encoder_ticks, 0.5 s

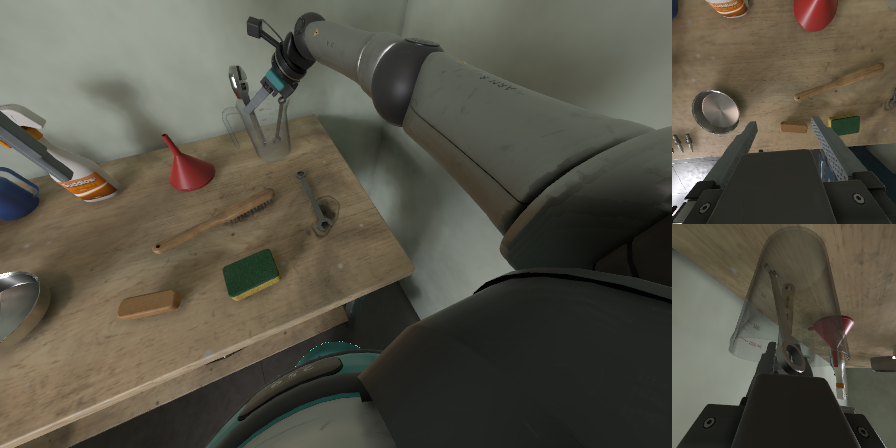R joints 82 13 -81 26 -61 53 -58, 674 -48 130, 43 62 -65, -82 57 0, 23. L joints 107 57 -90 96 -79 104 -140, 410 260 234, 0 0 -100, 0 -100 0, 80. Torso joints 277. Camera 75 -27 434, 51 -21 -83, -39 -92 0
2978,2201,1131,2346,1359,2652,1393,23,3271,2697,1026,3142,1152,3227,460,80,277

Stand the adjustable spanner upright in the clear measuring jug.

2972,2177,1136,2307,1363,2651,1377,0,3270,2696,1026,3140,1152,3227,460,80,277
